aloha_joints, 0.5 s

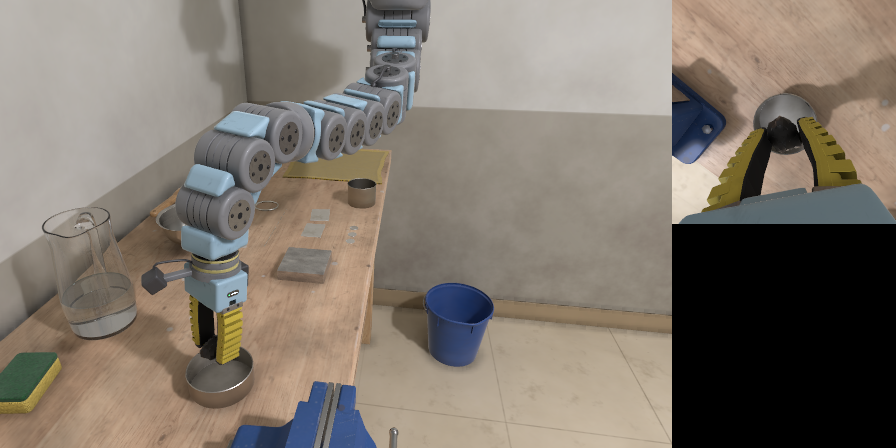R joints -22 26 12 6 4 -32 -169, 850 41 74, 14 -3 -99, -22 -98 0, 36. Torso joints 284. Base. Camera 1219 456 551, -77 -44 -46, -49 87 0
[-0.383, 0.449, 0.215, 0.108, 0.063, -0.553, -2.946, 0.39, 0.284, 0.000, 0.000, 0.000]

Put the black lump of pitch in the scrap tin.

[-0.331, 0.453, 0.177, 0.056, 0.045, -0.486, -2.939, 0.33, 0.284, 0.000, 0.000, 0.000]
